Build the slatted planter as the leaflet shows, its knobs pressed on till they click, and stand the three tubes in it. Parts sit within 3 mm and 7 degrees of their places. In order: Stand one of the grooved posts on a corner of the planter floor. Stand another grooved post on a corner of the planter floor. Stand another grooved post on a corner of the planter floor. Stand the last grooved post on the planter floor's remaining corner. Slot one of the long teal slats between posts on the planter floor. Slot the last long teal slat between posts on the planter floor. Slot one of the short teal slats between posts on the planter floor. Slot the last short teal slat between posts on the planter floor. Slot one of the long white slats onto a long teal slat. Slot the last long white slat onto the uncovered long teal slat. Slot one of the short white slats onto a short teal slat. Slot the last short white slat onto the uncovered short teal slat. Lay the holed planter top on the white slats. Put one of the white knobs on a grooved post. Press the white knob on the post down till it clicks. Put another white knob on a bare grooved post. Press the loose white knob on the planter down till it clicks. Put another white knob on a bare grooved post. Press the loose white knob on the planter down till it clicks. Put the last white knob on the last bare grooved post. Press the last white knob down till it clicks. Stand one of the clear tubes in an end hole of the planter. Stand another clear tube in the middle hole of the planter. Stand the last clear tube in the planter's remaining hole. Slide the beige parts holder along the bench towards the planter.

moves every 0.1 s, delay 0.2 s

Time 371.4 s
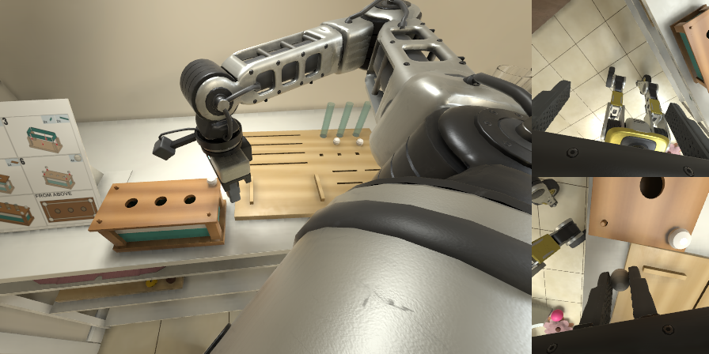C548 R476585310500600500455500589020e540524347 L410523251500600500566500575110e405481180 E451548

R488503492
R496502498
hold
hold
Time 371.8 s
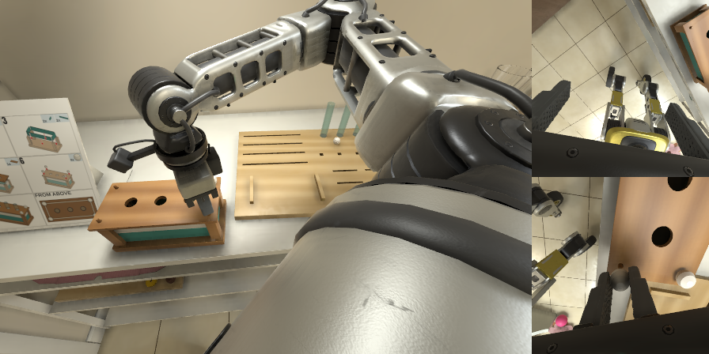C548 R471585307500600500455500589020e530522347 L410522251500600500566500575110e405481180 E451548

R500507500
R501513500
R501514500
R501512500
